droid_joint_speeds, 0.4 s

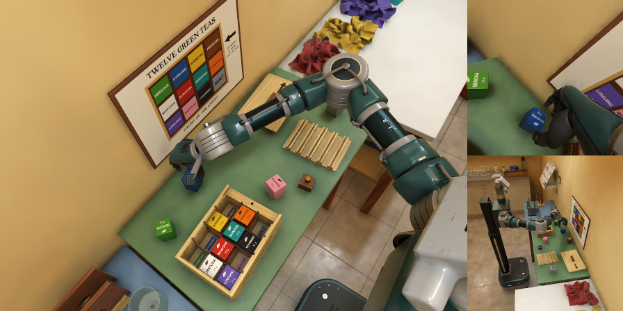R joints 96 36 -103 95 61 -57 60, 637 -60 98, 2 0 -100, 98 19 2, 36, tips 15 11 124, 15 82 126, 6 44 74, -9 40 66, -21 39 59. Torso joints 625. Base. Camera 220 189 887, 36 -39 -85, -82 -57 -9

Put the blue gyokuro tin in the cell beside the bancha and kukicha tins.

[-0.04, 0.01, 0.00, -0.04, -0.03, 0.06, -0.02, 0.62, 0.000, 0.000, 0.000, 0.000, 0.000, 0.000, 0.000, 0.000, 0.000, 0.000, 0.000, 0.000, 0.000, 0.000, 0.000, 0.000, 0.000, 0.000, 0.000]
